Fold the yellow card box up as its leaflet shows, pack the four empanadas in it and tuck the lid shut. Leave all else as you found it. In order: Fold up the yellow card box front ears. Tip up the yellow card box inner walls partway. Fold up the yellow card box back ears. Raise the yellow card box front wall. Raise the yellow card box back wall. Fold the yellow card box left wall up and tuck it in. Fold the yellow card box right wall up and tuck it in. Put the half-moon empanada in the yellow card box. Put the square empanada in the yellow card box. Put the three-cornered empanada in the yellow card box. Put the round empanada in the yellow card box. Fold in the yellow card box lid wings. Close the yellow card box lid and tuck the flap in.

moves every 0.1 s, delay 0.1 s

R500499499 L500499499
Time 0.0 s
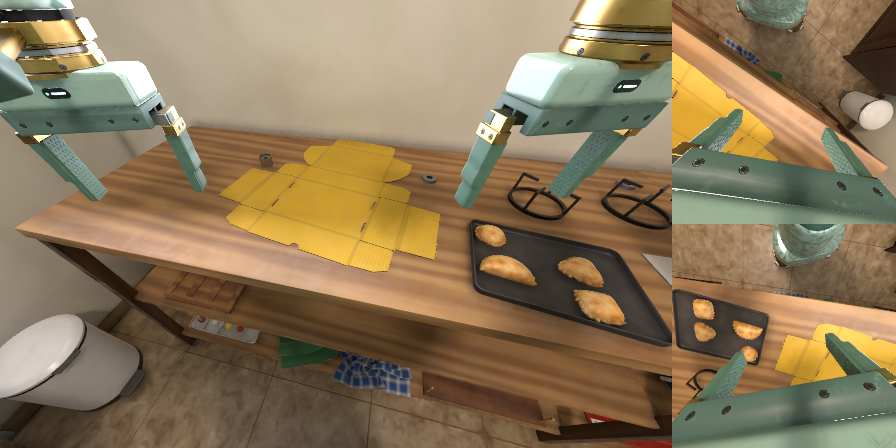C546 R550540301500600500401500484110e615513283 L441544308499600500401499485110e389504260

B501503497
B504511488
R499500500 B508521477
B511531466
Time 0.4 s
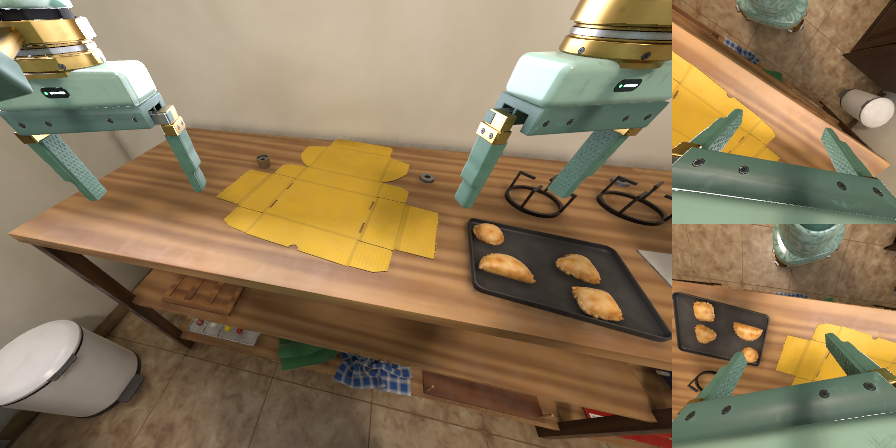C545 R550540301500600500401500484110e615513283 L440543308499600500401499485110e389504260

B515540455
B519548447
B521553442
B523557437
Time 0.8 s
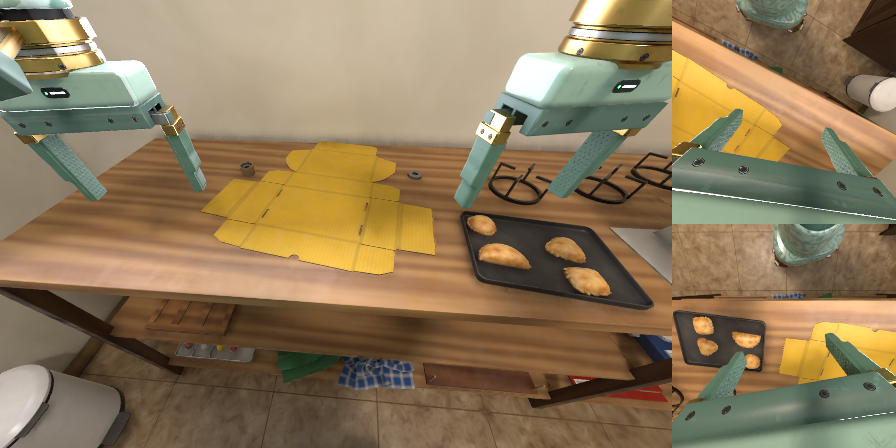C545 R550541301500600500401500484110e615513283 L441543308499600500401499485110e389504260

B524559435
B524559434
B522556437
B521553442
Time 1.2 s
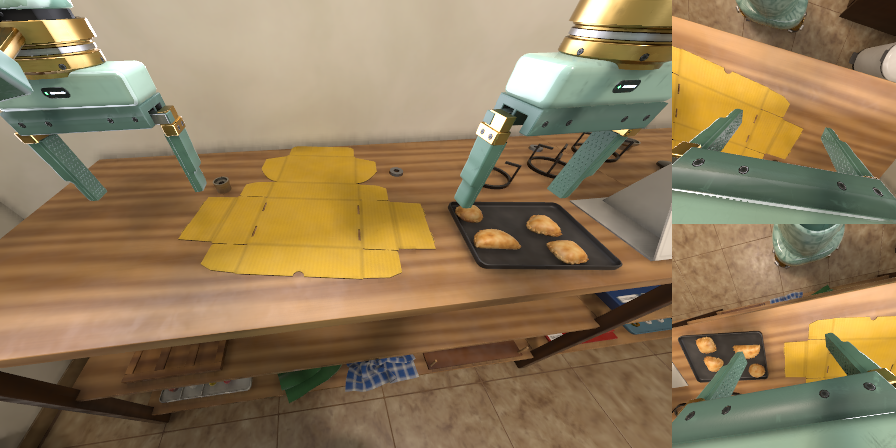C546 R550540301500600500401500484110e615513283 L441544308499600500401499485110e389504260

B519548448
L500500500 B515540456
B511531466
B507521477
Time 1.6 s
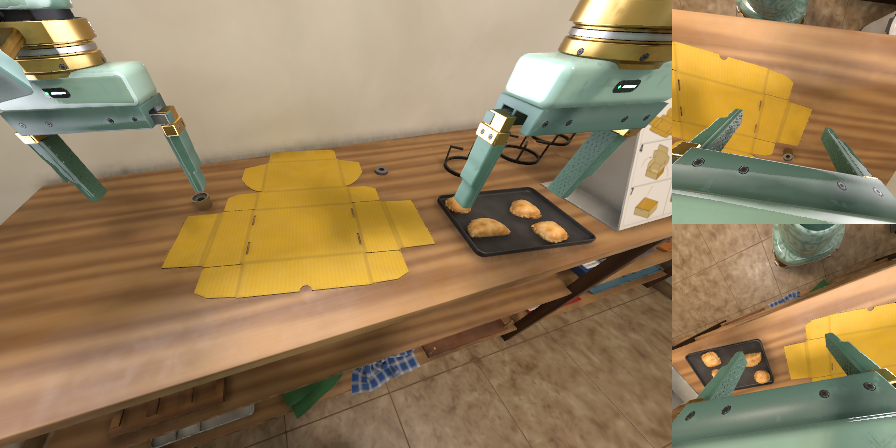C546 R550540301500600500401500484110e615513282 L441544308500600500401500485110e389504260

B504510489
hold
hold
hold
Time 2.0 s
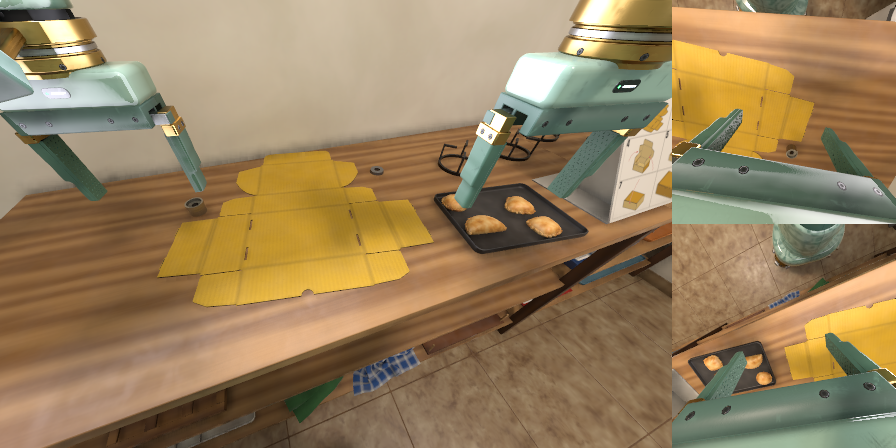C546 R550541301500600500401500484110e615513283 L441544308499600500401499485110e389504260

hold
hold
hold
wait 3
L500500500
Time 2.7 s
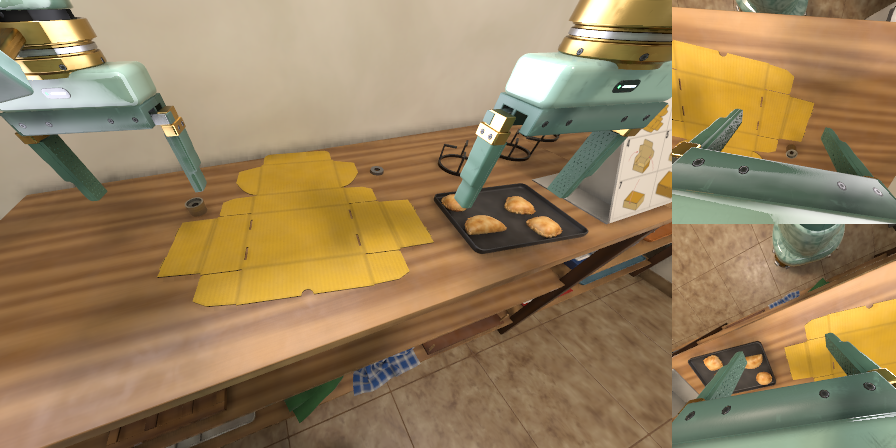C546 R550541301500600500401500484110e615513283 L441544308499600500401499485110e389504260

L501500502502499500500
L502501505503498499500
L502501507505498499500e499500499
L503502509506498498500e499499498
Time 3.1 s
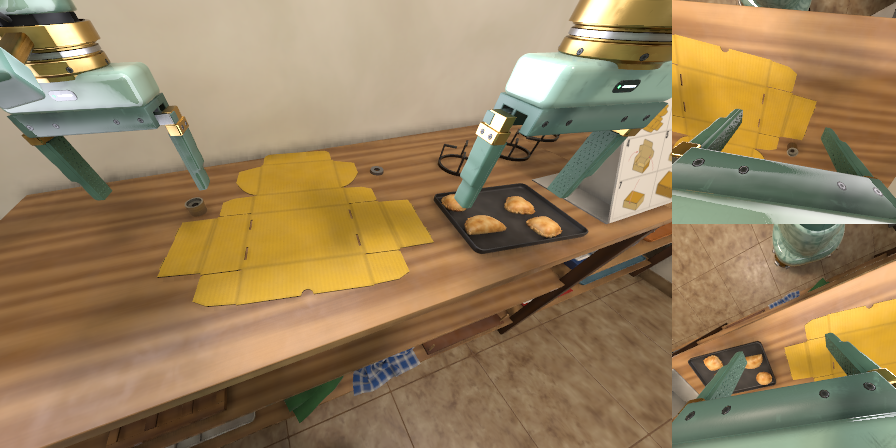C546 R550541301500600500401500484110e615513283 L441544310500600504402501483110e389504260

L504502512508497498500e498502499
L504502516510497497500e497503499
L504501519512497497500e497502498
L505499521514497497500e497502498
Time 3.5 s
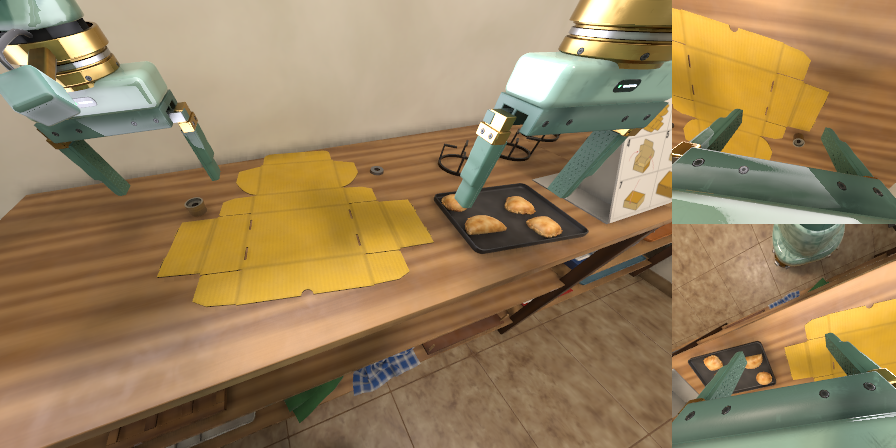C545 R550540301500600500401500484110e615513283 L443545317503598519403507479110e388505260

L507497524516498496500e495505498
L507494527518500495500e496504498
L508491529520501495500e495504497
L508486530522502494500e495503496
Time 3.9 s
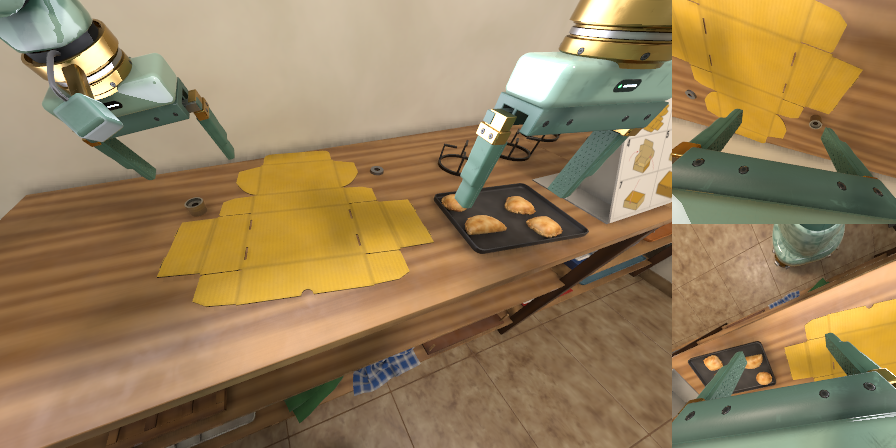C546 R550540301500600500401500484110e615513283 L446543329509590543404519481110e387506259

L509480530524504494500e493505495
L511475529526506495500e493505495
L513469527528508496500e493504494
L515464522530511496500e492505493
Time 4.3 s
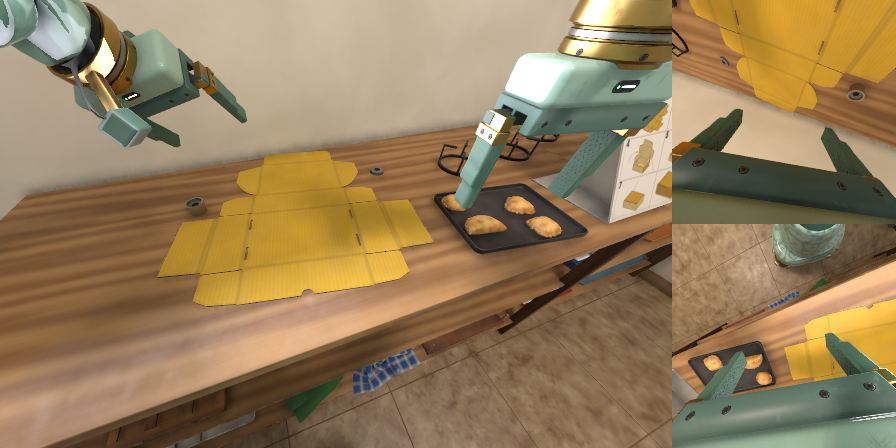C546 R550541301500600500401500484110e615513283 L451533342520566572405530499110e384508257

L517459516531514497500e492506493
L520457508532516499500e492506493
L524456499533518501500e491508493
L528456489533521503500e492507493
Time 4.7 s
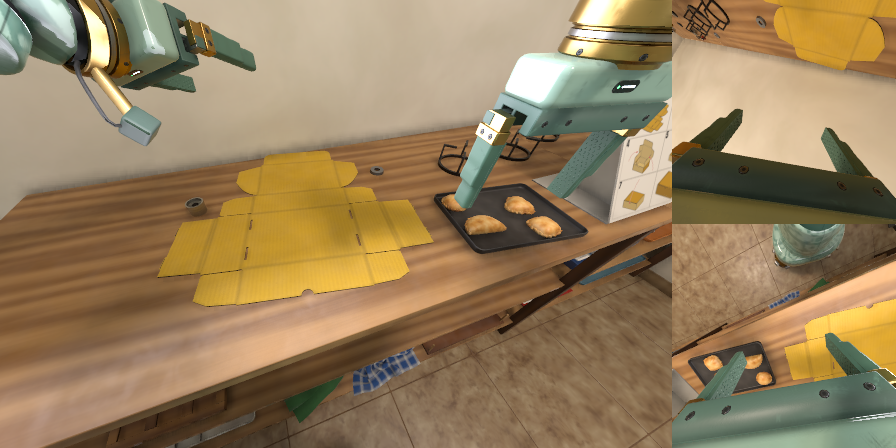C546 R550541301500600500401500484110e615513283 L459515347540528587409523535110e381510255

L530460478533523505500e492506492
L532467468532525508500e492506492
L532474458531526510500e493507493
L531485450530527512500e491509492
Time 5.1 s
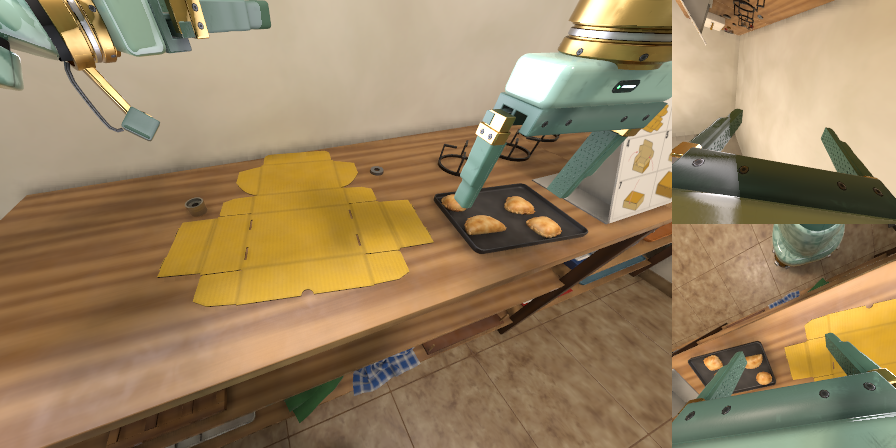C545 R550541301500600500401500484110e615513283 L473500334569496572428487568110e378512251

L530497443529528515500
L526509439528529518500
L520521439526528520500e493508493
L513532440524527522500e494509494
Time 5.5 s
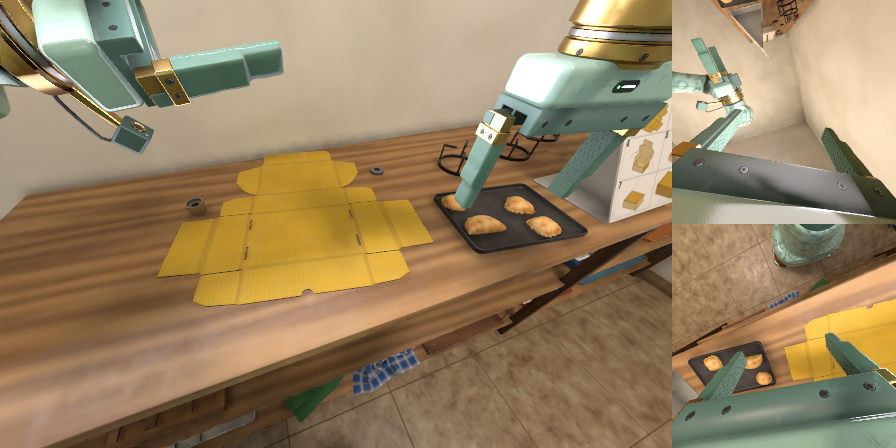C545 R550541301500600500401500484110e615513283 L485504309594496535470442575110e375515248

L506542444521526524500e494506493
L498549448520525526500e494506493
L490554455518523527500e495506494
L482555463515520527500e495505493
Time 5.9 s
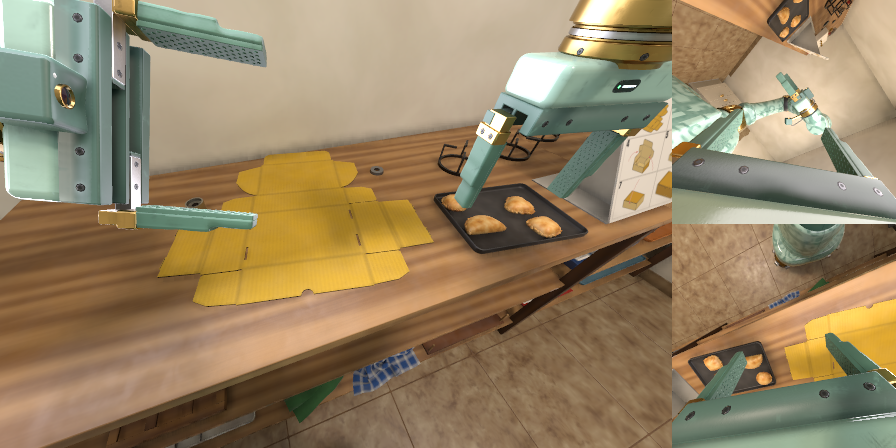C545 R550541301500600500401500484110e615513283 L484525286596528502522420556110e372518244

L475555470513518528500e496504494
L469553476512516529500e497502494
L465550482511514529500e496502494
L462545488510511528500e498502495
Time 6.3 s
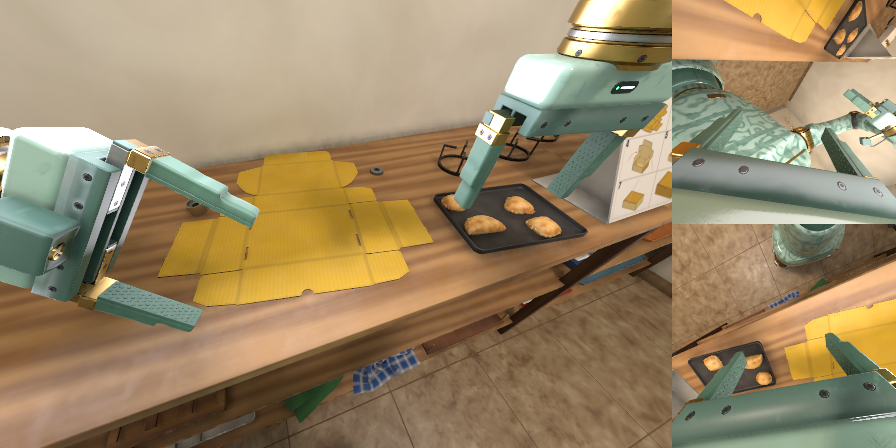C546 R550541301500600500401500484110e615513283 L471548276576565490564430531110e370521241

L461539492508509526500e498501495
L461532495507507525500e497503496
L461527497506505524500e498503497
L463522499505503522500e498502497
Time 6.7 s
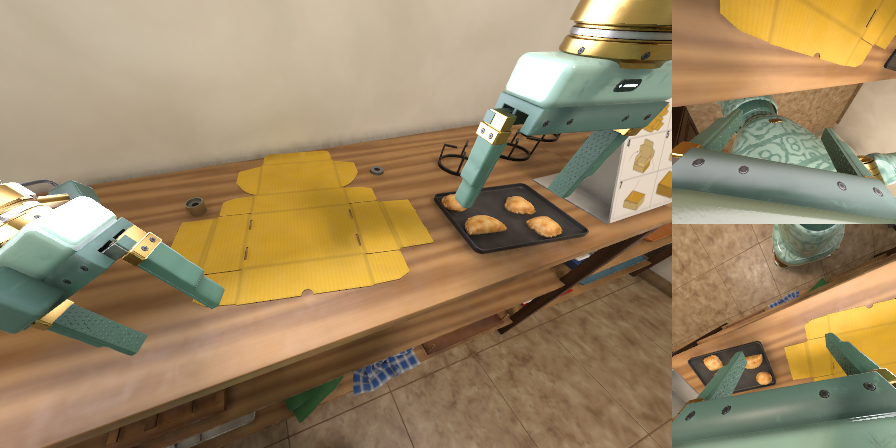C545 R550540301500600500401500484110e615513283 L454563273546588492588456517110e369522238

L466517500505501520500e499501497
L469513500504500518500e499500497
L472510501504500516500e498501497
L476507501503500513500e499501498
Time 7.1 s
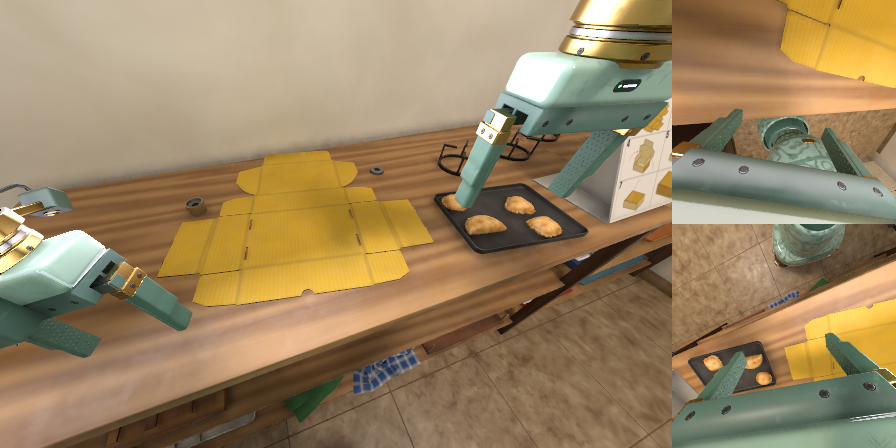C545 R550540301500600500401500484110e615513283 L440569274521598497597479514110e368523236

L480505500502499511500e499501498
L484503500502499509500e500501500
L487502500502499507500
L491501500501499505500
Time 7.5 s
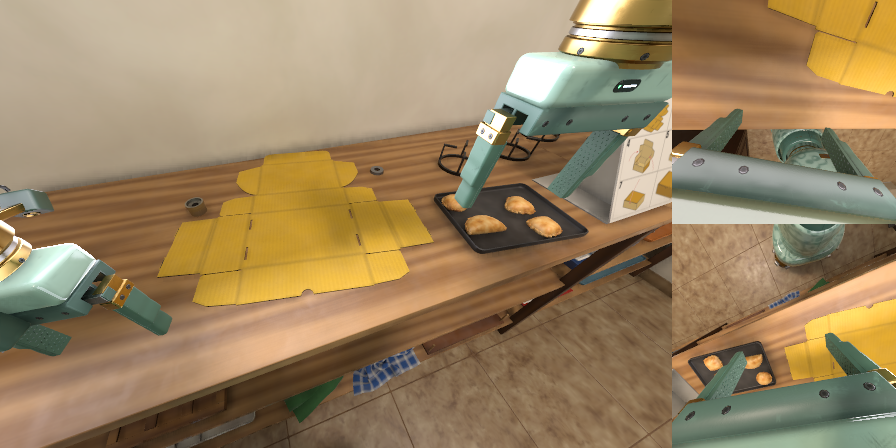C546 R550541301500600500401500484110e615513283 L433572274508600500598492515110e368524235

L495501500
L498500500500500502500
hold
hold
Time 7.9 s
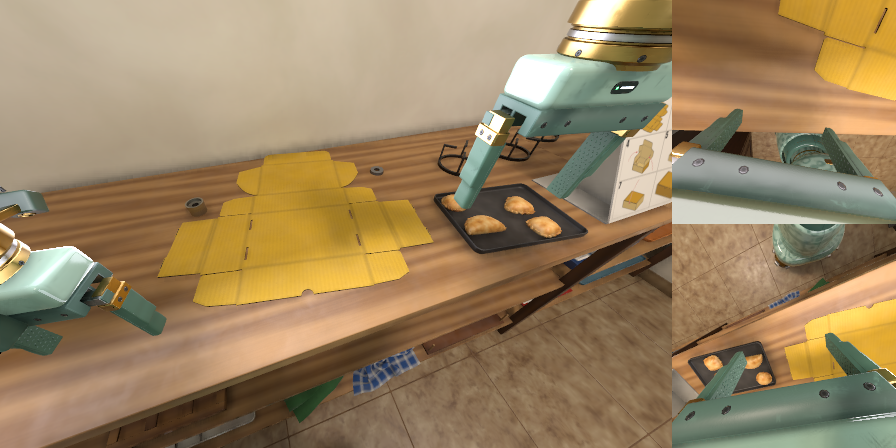C546 R550541301500600500401500484110e615513283 L431572274505600501599495516110e368524235

hold
hold
R494505503500522500500
R488511506500544499500
R485513507499550499500
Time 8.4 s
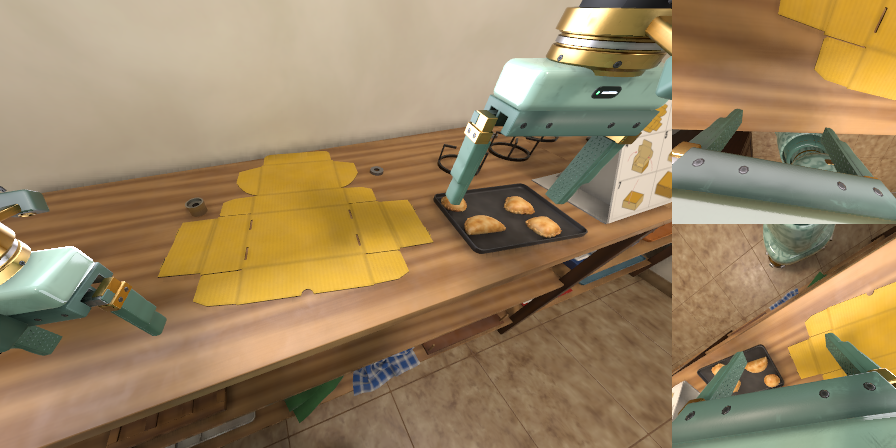C545 R547543302501600500401501517110e613514286 L431572274505600501599495516110e368524236

R485513506499550499500
R486513506500550499500
R485513506500552499500
R485512506500551500500e486517516
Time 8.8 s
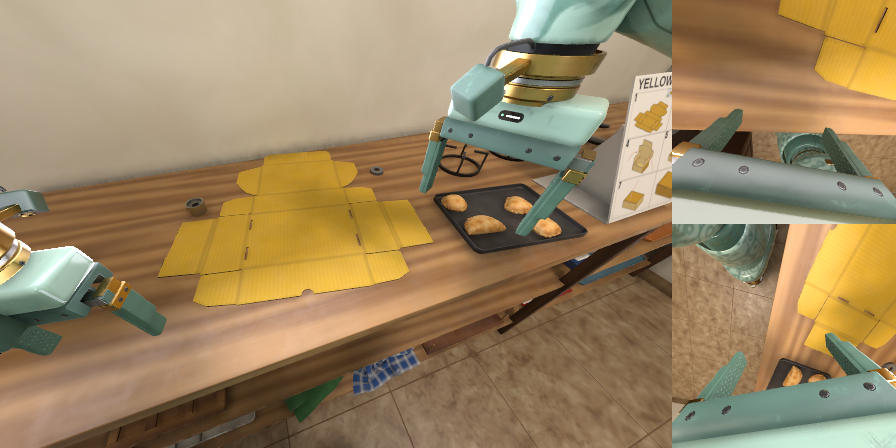C545 R541549305502600498443503582110e607519293 L431572274505600501599495516110e368524236

R486512507500550500500e487520515
R486513507499550500500
R485513506499551500500
R485513506500551500500e487514510
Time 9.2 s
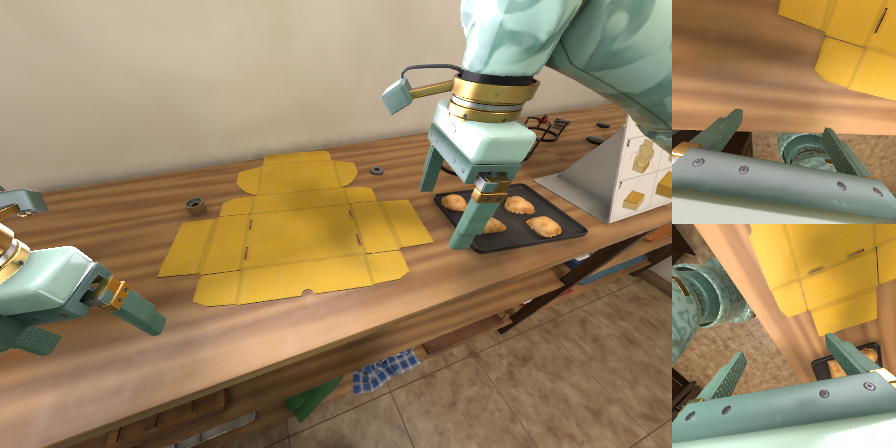C545 R534555308499600496517504599110e601528299 L431572274505600501599495516110e368524236

R485513507500551500500
R485513507500551500500e489513508
R485513507500551500500e489514507
R485512507500550501500e490512506
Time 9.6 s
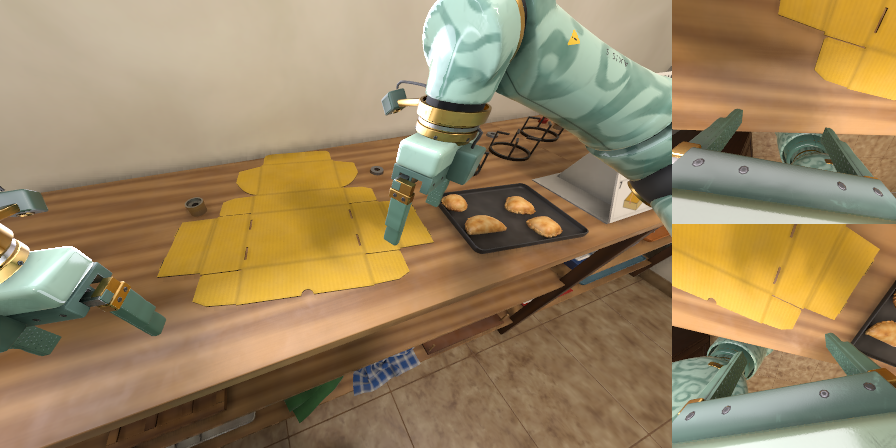C546 R527561312497600497581504558110e596534303 L431572274505600500599495516110e368524235

R486512506500548501500
R492507504500529500500
R498501501500509500500
hold
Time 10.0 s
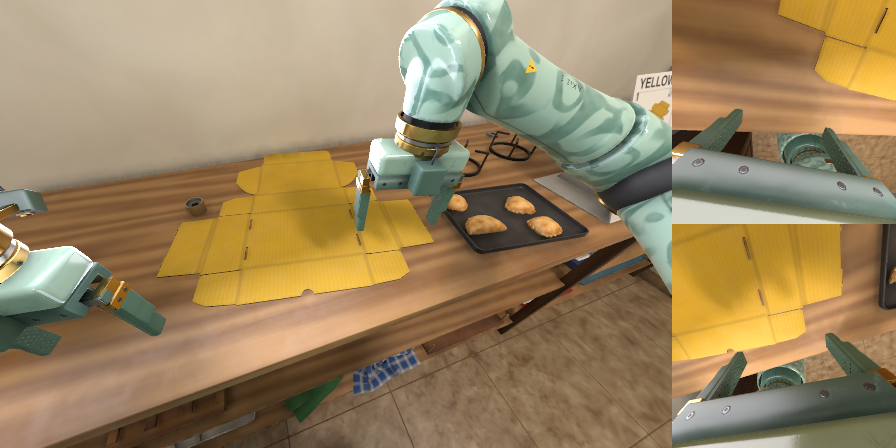C546 R523564314495600499599505516110e593537304 L431571274505600500599495516110e368524235

R500500499501500500500
hold
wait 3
R500499499
R501498499
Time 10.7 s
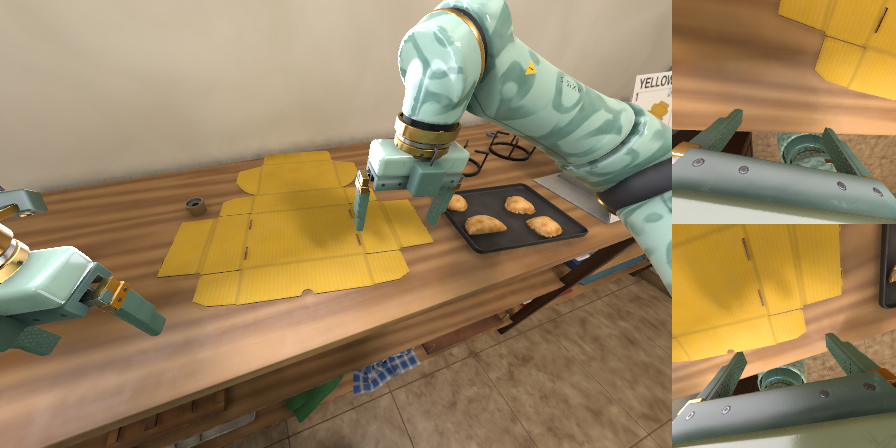C546 R523564314495600499599505516110e593537304 L431572274505600500599495516110e368524235

hold
hold
hold
R499513499 L512508518
R498526499 L523515536
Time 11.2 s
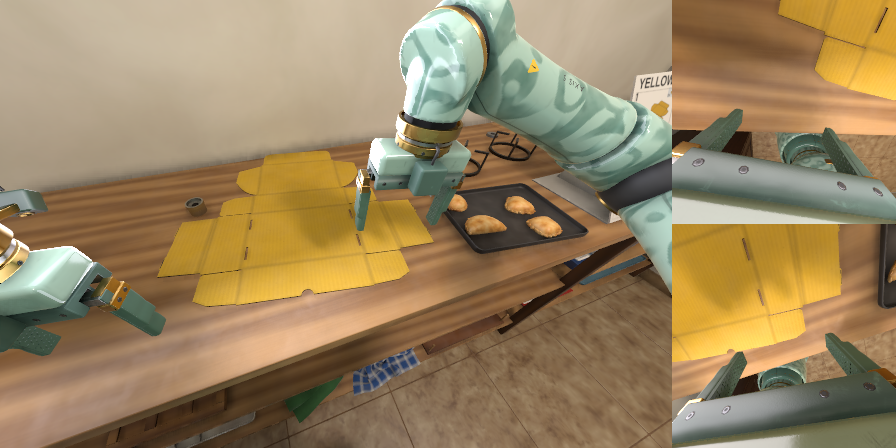C545 R523564314495600500599505516110e593538304 L432572275505600501599495516110e369523240

R499531501 L528518544
R499529499 L528518544501500499500
R499528498 L527517542
R499527499 L525516540
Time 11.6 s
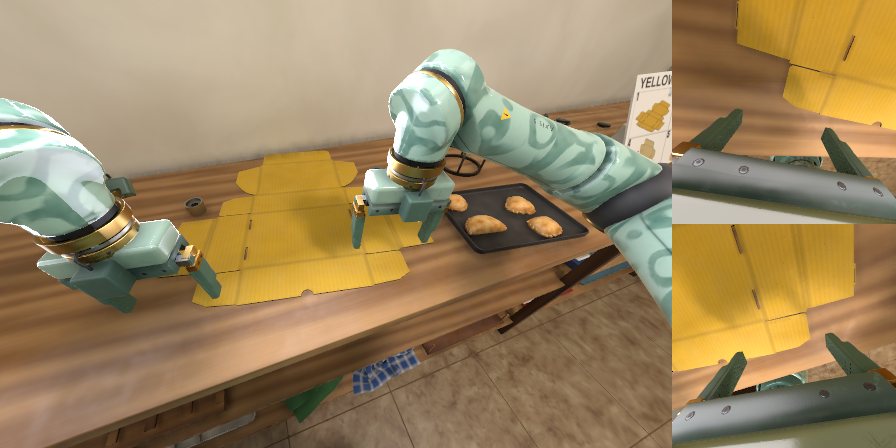C545 R522578313495600499599505516110e594547303 L444580294505600500599495516110e380524260

R499517499 L516510525
R500505499 L505503508
L500499500
hold
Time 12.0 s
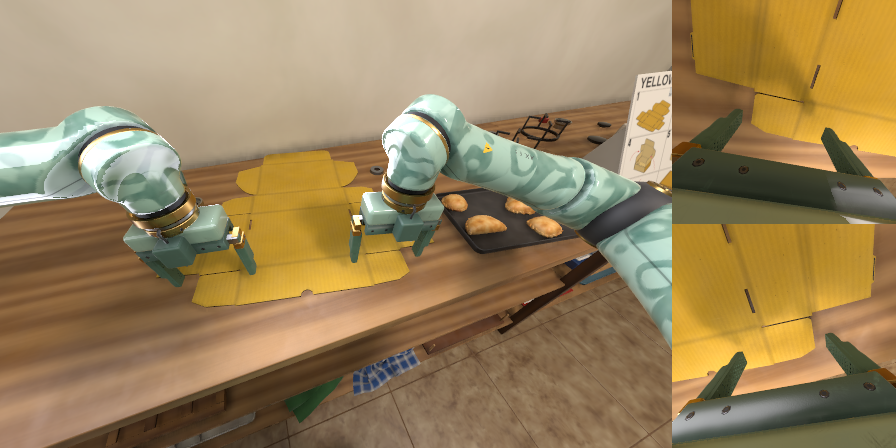C545 R522584313495600499599505516110e594550303 L449584303505600500599495516110e384525265

R500501500 L501502500
R499510499 L500511500501499500500
R498518498499499500500 L500520500
R498519499 L500520501
